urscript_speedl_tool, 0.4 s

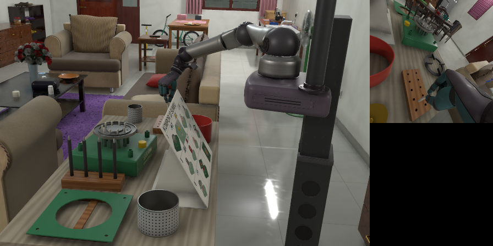R -64 539 1774, 0 100 0, -79 0 -61, 0, tips 15 38 124, 16 55 126, 7 44 67, -10 41 60, -22 40 54. Base. Camera 666, 1 35 94, 100 -3 0

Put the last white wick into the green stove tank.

speedl(in_tool([0.119, 0.188, -0.056, -0.03, 0.00, -0.14]), a=5)
rq_move(255)
set_thumb([0.000, 0.000, 0.000])
set_index([0.000, 0.000, 0.000])
set_middle([0.000, 0.000, 0.000])
set_ring([0.000, 0.000, 0.000])
set_little([0.000, 0.000, 0.000])
set_base([0.000, 0.000, 0.000])
